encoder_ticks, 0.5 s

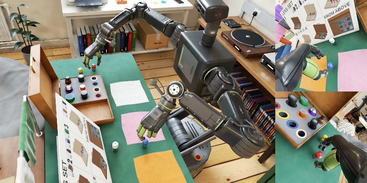R joints 109 58 -111 100 81 -51 32, 549 -266 822, -1 1 -100, 97 26 0, 43, tips 15 18 125, 23 76 125, 6 76 125, -10 40 66, -22 39 59. L joints 105 73 -87 130 -112 94 -101, 418 311 888, 1 0 -100, -91 -42 0, 44, tips 15 -17 124, 24 -76 126, 7 -76 126, -10 -40 66, -22 -39 59. Torso joints 237. Base. Camera 672 798 1635, -27 -67 -69, -95 30 8
3288,2713,785,3188,2967,1472,2415,43,15,18,125,23,76,125,6,76,125,-10,40,66,-22,39,59,3242,2877,1061,3528,770,3119,898,44,15,-17,124,24,-76,126,7,-76,126,-10,-40,66,-22,-39,59,237,0,0,2048

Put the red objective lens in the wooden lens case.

3287,2713,785,3188,2967,1472,2415,25,15,27,125,23,66,125,7,67,125,-10,40,67,-21,39,59,3242,2877,1061,3528,770,3119,898,43,15,-18,124,24,-76,126,7,-76,126,-10,-40,65,-21,-39,59,237,0,0,2048
